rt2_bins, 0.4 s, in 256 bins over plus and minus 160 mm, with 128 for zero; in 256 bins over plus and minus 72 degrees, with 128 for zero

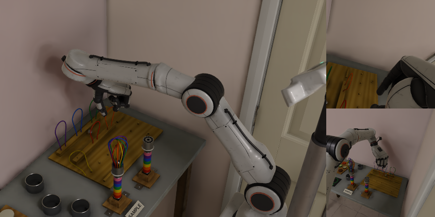R 683 -77 197, 3 -2 -100, -40 -92 1, 12, tips 21 42 177, 22 88 178, 9 62 105, -15 57 94, -31 56 84. Base. Camera -148 1135 1395, 36 -69 -63, -86 -50 6

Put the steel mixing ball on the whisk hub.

0 163 119 125 128 127 148 235 127 125 129 127 131 129 128 128 129 129 128 129 128 128 128 128 128 128
